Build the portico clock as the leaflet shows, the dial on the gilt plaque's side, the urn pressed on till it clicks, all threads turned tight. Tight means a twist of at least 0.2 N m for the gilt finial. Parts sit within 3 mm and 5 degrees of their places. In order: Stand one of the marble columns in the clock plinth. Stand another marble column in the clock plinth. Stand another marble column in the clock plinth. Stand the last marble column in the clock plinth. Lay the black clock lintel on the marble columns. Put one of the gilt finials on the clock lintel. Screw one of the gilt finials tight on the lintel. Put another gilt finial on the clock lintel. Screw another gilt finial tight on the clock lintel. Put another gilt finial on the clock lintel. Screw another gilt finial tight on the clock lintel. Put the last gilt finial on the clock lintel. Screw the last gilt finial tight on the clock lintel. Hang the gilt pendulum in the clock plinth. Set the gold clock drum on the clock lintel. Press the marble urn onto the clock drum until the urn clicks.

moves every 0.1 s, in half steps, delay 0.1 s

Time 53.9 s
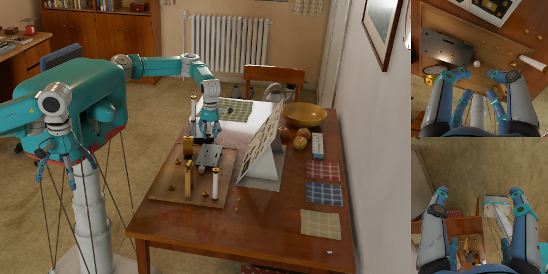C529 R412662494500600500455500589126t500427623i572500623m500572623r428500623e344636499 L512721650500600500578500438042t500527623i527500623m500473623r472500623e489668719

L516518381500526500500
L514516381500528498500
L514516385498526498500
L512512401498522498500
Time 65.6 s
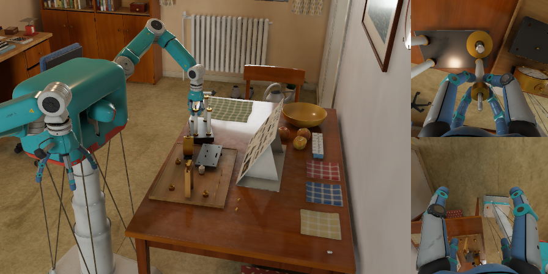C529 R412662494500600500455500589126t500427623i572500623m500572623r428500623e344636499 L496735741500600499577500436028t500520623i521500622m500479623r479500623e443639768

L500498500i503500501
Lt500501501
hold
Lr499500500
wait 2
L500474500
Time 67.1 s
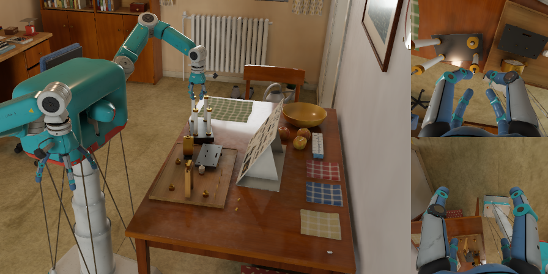C529 R411662494500600500455500589126t500427623i572500623m500572623r428500623e344635499 L498713733500600499574500432037t500525623i525500623m500475623r474500623e442636768

L527578413500514500500
L525576413500514500500e583572469
L523576413500514500500
L525576413500514498500
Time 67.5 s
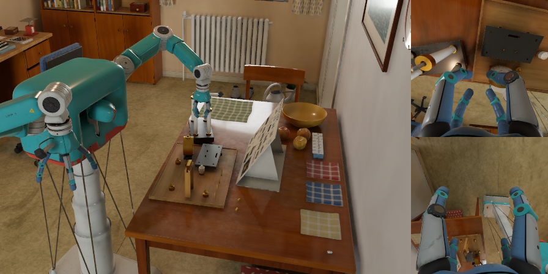C529 R411662494500600500455500589126t500427623i572500623m500572623r428500623e344635499 L504730714499600500566500425037t500525623i525500623m500475623r474500623e460652762

L523578415500514498500
L521570421500514498500
L518558433500512500500
L512542450500508500500
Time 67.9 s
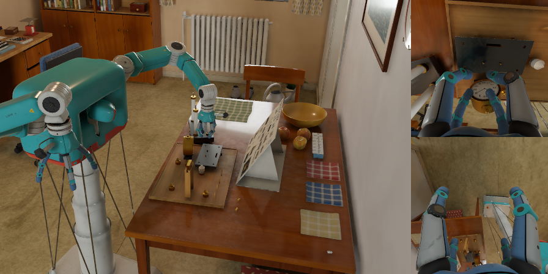C529 R412662494500600500455500589126t500427623i572500623m500572623r428500623e344635499 L510746697499600500558501418037t500525623i525500623m500475623r474500623e472667751

L509528468500506498500
L503512484
L500502496
hold
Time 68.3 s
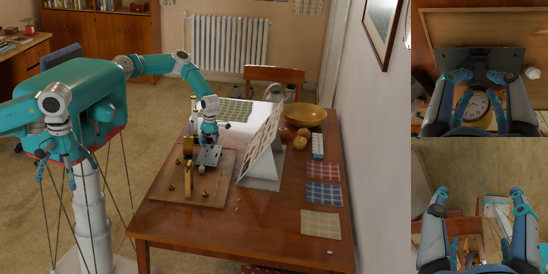C529 R412662494500600500455500589126t500427623i572500623m500572623r428500623e344635499 L512752691500600500555501417037t500525623i525500623m500475623r474500623e475671747

hold
hold
hold
hold
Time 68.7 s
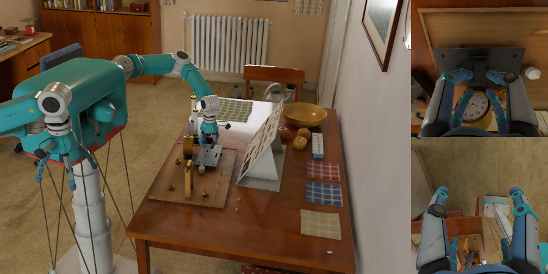C529 R412662494500600500455500589126t500427623i572500623m500572623r428500623e344635499 L512752691500600500555500417037t500525623i525500623m500475623r474500623e475671747

hold
Lt500505501i505500501m500495502r496500502
Lt500526503i526500503m500474504r475500504
Lt500555495i556500495m500445496r445500496
Lt500563484i567500482m500434482r433500482
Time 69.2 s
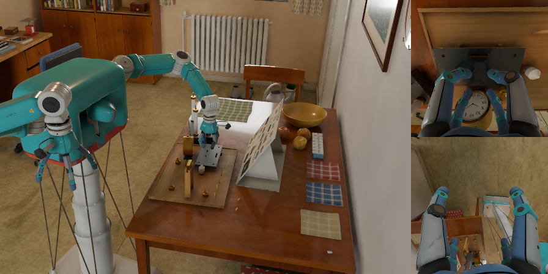C529 R412662494500600500455500589126t500427623i572500623m500572623r428500623e344635499 L512752691500600500555500417064t500540626i538500626m500462626r462500626e475671747

Lt500553474i556500474m500444474r444500474
Li534500475m500465475r466500475
Lt500515486
hold
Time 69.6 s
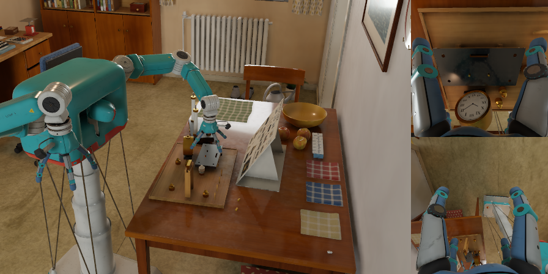C529 R412662494500600500455500589126t500427623i572500623m500572623r428500623e344635499 L512752691500600500555500417126t500600604i601500603m500399603r399500604e475671747

hold
L500508502t500496504i493500507m500509509r506500506
L500520502t500488509i489500509m500513510r510500508
L500528502t500489509m500511509
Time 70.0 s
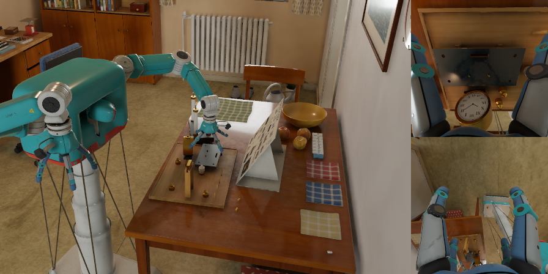C529 R412662494500600500455500589126t500427623i572500623m500572623r428500623e344635499 L512753691500600500555500417126t500602602i600500605m500400605r400500605e475672747

L500528502t500495502i493500504m500507504r507500504
L500526500t500504495
L500526502t500503495
L502526502500498500500t500506495i495500503m500505503r505500503
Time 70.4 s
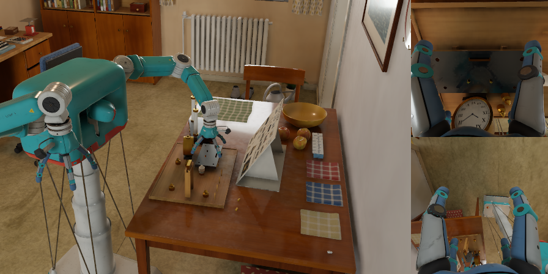C529 R412662494500600500455500589126t500427623i572500623m500572623r428500623e344635499 L512760691500600500555500417126t500593610i591500611m500409611r409500611e475676745

L502528500t500497503i485500509m500515509r515500509
L500530500t500497502i501500500m500499500r499500500
L498530502
L498518500i508500495m500492495r492500495
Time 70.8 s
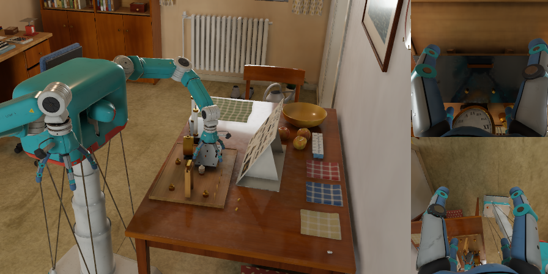C529 R412662494500600500455500589126t500427623i572500623m500572623r428500623e344635499 L512767691499600500556501417126t500591611i585500616m500415616r415500616e476680744

L500504500500500498500
hold
Lt500496503i498500501m500502501r502500501
Lt500488508i489500507m500511507r511500507
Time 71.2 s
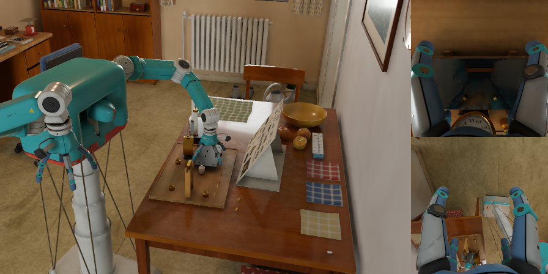C529 R412662494500600500455500589126t500427623i572500623m500572623r428500623e344635499 L512768691500600500556500417126t500590611i591500612m500409612r409500612e476680744

Lt500488508
Lt500489507i487500508m500513508r513500508
Lt500499502i489500507m500511507r511500507
Lt500504497i502500499m500506503r506500503
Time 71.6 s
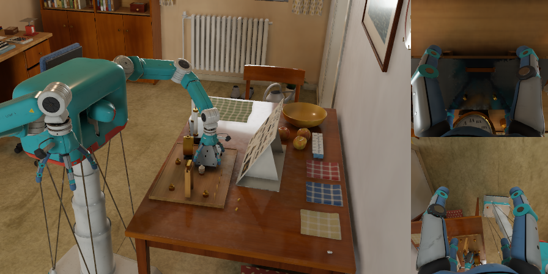C529 R412662494500600500455500589126t500427623i572500623m500572623r428500623e344635499 L513768691500600500556500417126t500580619i581500618m500420619r420500619e476680744

Lt500491503i485500505m500514505r514500505
Lt500477507i466500508m500532507r532500507
Lt500466509i449500507m500546506r546500506
Lt500468508m500546506r545501506
Li452501506r544501505
Lt500469507i452501506m501545505r544501505
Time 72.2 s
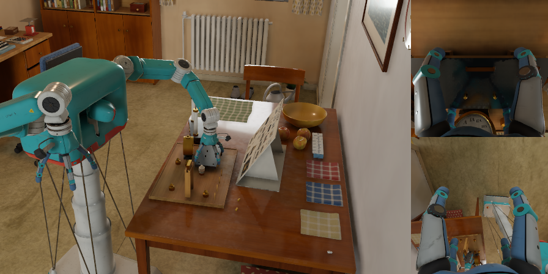C529 R411662494500600500455500589126t500427623i572500623m500572623r428500623e344635499 L513768691500600500556500417126t500578620i577500619m500425621r425500621e476680744

Li452501506m501545505r544501505
L498496502i452501506m501545505r544501505
L498474502i452501506m501544505r544502505
L498446500i452502506m501544505r543502505
L502412496t500471507i455502507m501541506r540502506e502448512
L500390500i455502507m501541506r540502506
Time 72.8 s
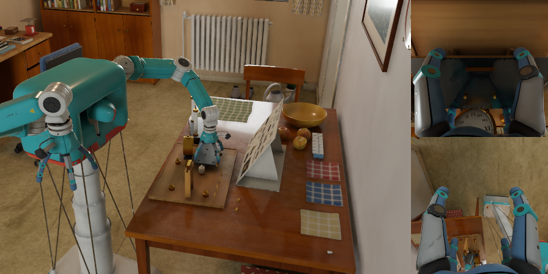C529 R412662494500600500455500589126t500427623i572500623m500572623r428500623e344636499 L512761691500600500556500417126t500578620i577500619m500425621r425500621e475674746

L498386510i455502507m501541506r540502506
L495390520500498500500i455502507m501541506r540502506
L489398536500496500500i455503507m502541506r540503506
L486404551500494500500i455503507m502541506r540503506
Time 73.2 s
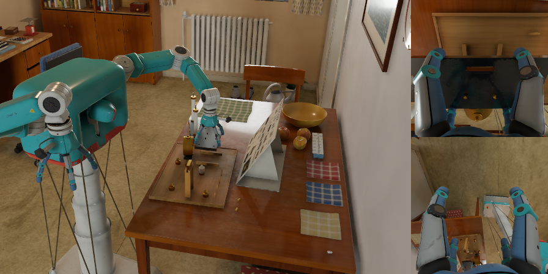C529 R412662494500600500455500589126t500427623i572500623m500572623r428500623e344636499 L512739694500600500557500418126t500578620i577500620m500425621r425500621e471661752

L484412561500492500500i455503507m502541506r540503506
L482414565500492500500i455503507m502540506r539503506
L482416565500492500500i455503507m502540506r539503506
L482416567500492502500i455503507m502540506r539503506
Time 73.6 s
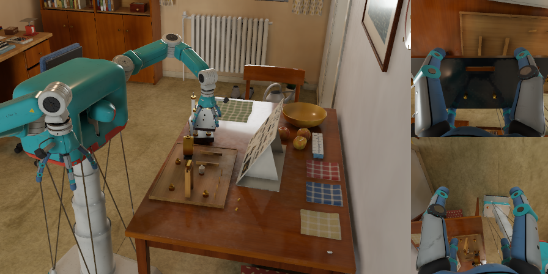C529 R412662494500600500455500589126t500427623i572500623m500572623r428500623e344636499 L508721708500600500561500421126t500578620i577500620m500425621r425500621e460649761

L483416569500492502500i455504507m502540506r539504506
L481420571500492500500t501470507i455504507m502540506r539504506
L479426575500490500500t501470507i455504507m502540506r539504506
L479430579500490500500t501470507i455504507m502540506r539504506
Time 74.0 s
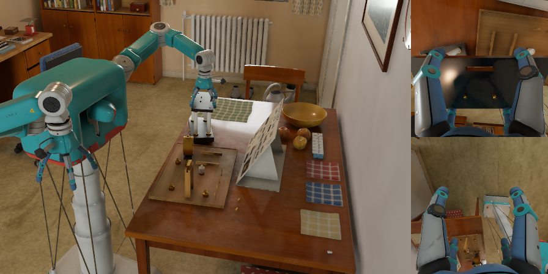C529 R412662494500600500455500589126t500427623i572500623m500572623r428500623e344636499 L504705722500600500566500425126t500578620i577500620m500425621r425500621e445638767

L479434583500490500500t501470507i455504506m502540506r538504506
L477440587500490500500t501470507i455504506m502539506r538504506
L475448589500488500500t501470507i455504506m503539506r538504506e438474508
L475458591500488500500t501470507i455504506m503539506r538505506
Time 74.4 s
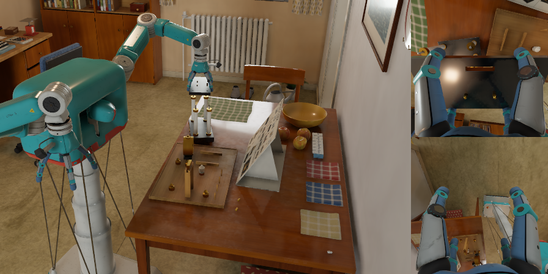C529 R412662494500600500455500589126t500427623i572500623m500572623r428500623e344636499 L499693741500600500571500430126t500578620i577500620m500425621r425500621e431630769

L477488591500488500500t501470507i455505506m503539506r538505506
L477522583502490500500t501470507i455505506m503539506r538505506
L484556557502494500500t501469507i455505506m503539506r538505506
L491580528t501469507i455505506m503539506r538505506
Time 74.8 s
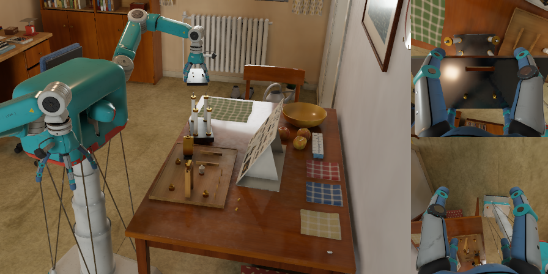C529 R412662494500600500455500589126t500427623i572500623m500572623r428500623e344636499 L494695759500600500576500436126t500578620i577500620m500425621r425500621e424628769

L496590510t501469507i455505506m503539506r538505506
L498584502t501469507i454505506m503538506r537505506
L496562498t501469507i454505506m503538506r537505506
L496538498t501469507i454505506m503538506r537505506
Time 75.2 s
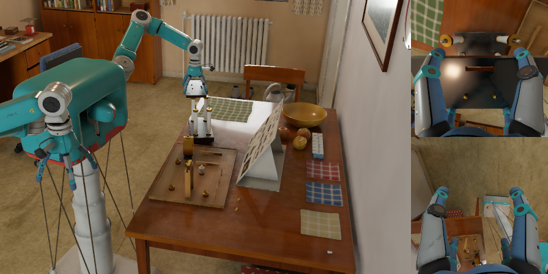C529 R412662494500600500455500589126t500427623i572500623m500572623r428500623e344636499 L494714761500600500577500436126t500578620i577500620m500425620r425500621e429630769

L498514500t501469507i454505506m503538506r537505506
Lt501469507i454505506m503538506r537505506
Lt501469507i454505506m503538506r537506506
Lt501469507i454505506m503538506r537506506
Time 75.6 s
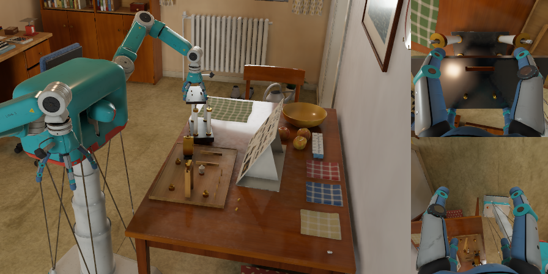C529 R412662494500600500455500589126t500427623i572500623m500572623r428500623e344636499 L494718761500600500577500436126t500578620i577500620m500424620r425500621e430631769

Lt501469507i454506506m503537506r536506506
Lt501469507i454506506m503537506r536506506
Lt501469507i454506506m503537506r536506506
L498492498t501469507i454506506m503537506r536506506
Lt501469507i454506506m503537506r536506506
Lt501468507i454506506m503537506r536506506
Lt501468507i454506506m503536506r536506506
Lt501468507i454506506m503536506r536506506
L510494500t501468507i454506506m504536506r535506506
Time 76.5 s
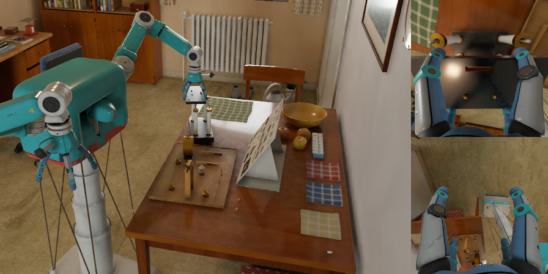C529 R412662494500600500455500589126t500427623i572500623m500572623r428500623e344636499 L494718761500600500577500436126t500578620i577500620m500424620r425500621e430631769

L528498501t501468507i454506506m504536506r535506506
L540500503498498498500t501468507i454506506m504536506r535506506
L542500504t501468507i454506506m504536507r535507506
L530498503500500496500t501468507i454506506m504536507r535507506
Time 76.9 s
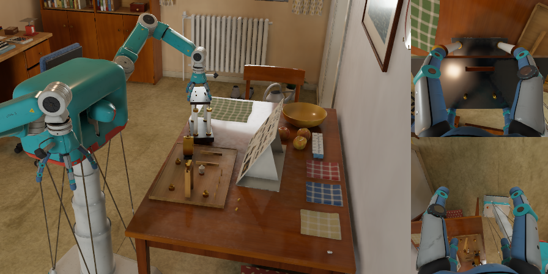C529 R412662494500600500455500589126t500427623i572500623m500572623r428500623e344636499 L501720762501600499577499437126t500578620i577500620m500424620r425500621e436634769

Lt501468507i454507506m504536507r535507506
L500492500t501468507i454507506m504535507r535507506
L498492500500500500500t501468507i454507506m504535507r534507506
L498492500t501468507i454507506m504535507r534507506
L498496500t501468507i454507506m504535507r534507506
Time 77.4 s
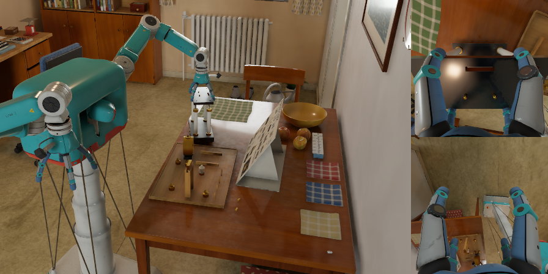C529 R412662494500600500455500589126t500427623i572500623m500572623r428500623e344636499 L503720762502600500577498436126t500577620i577500620m500424620r425500620e437635769

L498500500t501468507i454507506m504535507r534507506
L498504500t501468507i455507506m504535507r534507506
L498504500t501468507i455507506m504535507r534507506
L498504500t501468507i455507506m504535507r534507506
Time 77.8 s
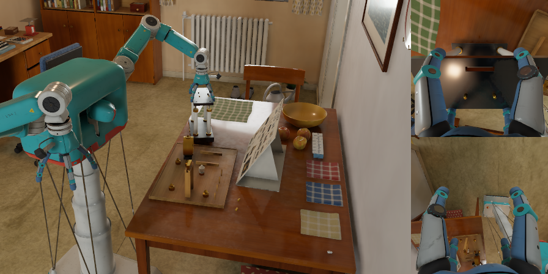C529 R412662494500600500455500589126t500427623i572500623m500572623r428500623e344636499 L503722762502600500577498436126t500577620i577500620m500424620r425500620e437635769

L498504498t501468507i455507506m504535507r534507506
L496508498t501468507i455507506m504535507r534507506
L500494500t501468507i455507506m504535507r534507506
L498494500t501468507i455507506m504534507r534507506
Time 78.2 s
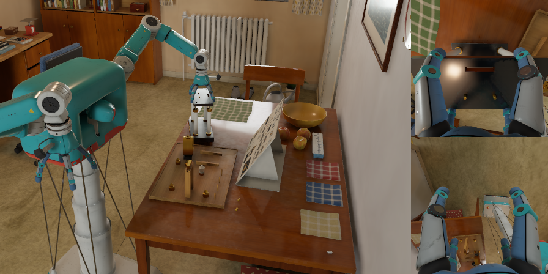C529 R411662494500600500455500589126t500427623i572500623m500572623r428500623e344636499 L503722762502600500577498436126t500577620i577500620m500424620r425500620e438636769

Lt501468507i455507506m504534507r533507506
Lt501467507i455507506m504534507r533507506
Lt501467507i455507506m504534507r533508506
Lt501467507i455507506m504534507r533508506
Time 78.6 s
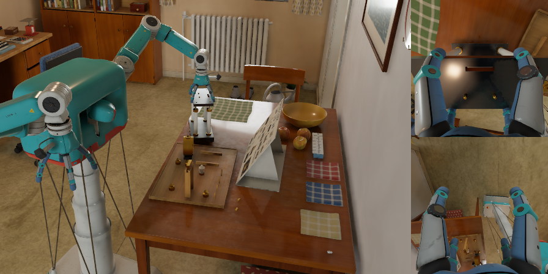C529 R411662494500600500455500589126t500427623i572500623m500572623r428500623e344636499 L503722762502600500577498436126t500577620i577500620m500424620r425500620e438635769

Lt501467507i455508506m504534507r533508506
L498496500t501467507i455508506m504534507r533508506
L498498500t501467507i455508506m504534507r533508506
L500498500t501467507i455508506m504533507r533508506
Lt501467507i455508506m504533507r533508506
Lt501467507i455508506m504533507r533508506
L500498502t501467507i455508506m504533507r533508506
L498498502t501467507i455508506m504533507r533508506
L496498502t501467507i455508506m504533507r532508506
L494498500t501467507i455508506m504533507r532508506
Lt501467507i455508506m504533507r532508506
L496498498t501467507i455508506m504533507r532508506
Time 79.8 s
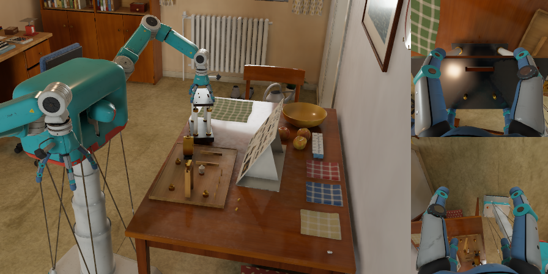C529 R412662494500600500455500589126t500427623i572500623m500572623r428500623e344636499 L502722762502600500577498436126t500577620i577500620m500424620r424500620e437635769

L500498496t501467507i455508506m504532507r532508506
L502496496t501467507i455508506m504532507r532508506
L504496498t501469507i458508506m504530507r529508506
L504496500t501473507i464508507m504523506r523508506
Lt501472506i463508506m504524506r524508506
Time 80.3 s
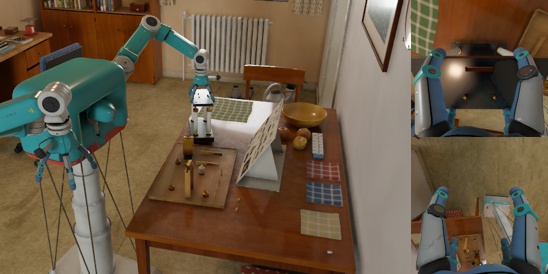C529 R411662494500600500455500589126t500427623i572500623m500572623r428500623e344636499 L503722762502600498577497436126t500577620i576500620m500423620r424500620e438635769

L502496502t501469507i458508506m504529507r529508506
Lt501467507i455508506m504531507r531508507
L500498500t501469507i456508506m504531507r531508507
L500504500t501469507i458508506m504531507r531508507
L500508502t501469507i458508506m504531507r531508507
L500512500t501469507i458508506m504531507r531508507
L500494500500500500500t501469507i458508506m504531507r531508507
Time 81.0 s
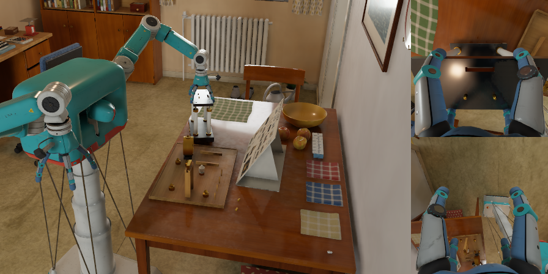C529 R411662494500600500455500589126t500427623i572500623m500572623r428500623e344636499 L503723762503600498577497436126t500577620i576500620m500423620r424500620e438636769

L500492500502500502500t501469507i458508506m504531507r531508507
Lt501469507i458508506m504531507r531508507
L500494500t501469507i459508506m504531507r531508507
Lt501469507i459508506m504531507r531508507
